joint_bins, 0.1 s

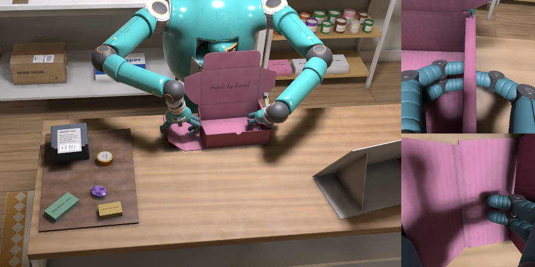R joints 94 63 -65 96 100 -88 -38, 493 -171 10, -16 15 -98, -2 99 16, 50, tips 0 -35 129, 12 31 130, -12 32 131. L joints 105 45 -85 70 128 -107 -39, 441 129 21, -70 -2 -72, -3 100 0, 5, tips 0 11 128, 12 -10 131, -12 -11 129. Torso joints 411. Base. Camera 1993 -356 1373, -73 12 -67, 13 99 5

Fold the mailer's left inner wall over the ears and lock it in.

125 131 135 126 138 132 123 96 128 128 128 128 128 128 128 128 128 128 128 128 128 128 128 128 0 128 128 128 128 128 128 128 128 128 128 128 128 128
